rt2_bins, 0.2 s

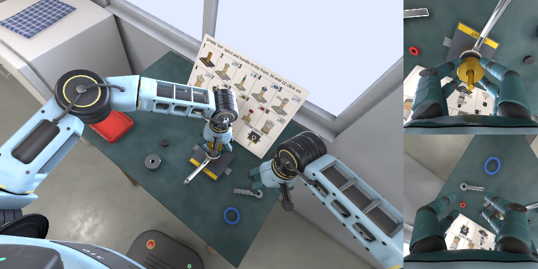R 438 -212 171, 0 0 -100, -46 89 0, 46, tips 19 -32 131, 19 31 131, -19 31 131, -19 -31 131. L 512 -27 113, 0 0 -100, -23 97 0, 27, tips 19 21 130, 19 -22 130, -19 -21 131, -19 21 130. Base. Camera 193 -96 757, 46 17 -87, 43 -90 5

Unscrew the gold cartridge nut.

0 128 128 128 128 128 128 149 128 128 128 128 128 128 128 128 128 128 128 128 128 128 128 128 128 123 223 128 133 129 129 119 131 129 117 132 129 139 132 128 128 128
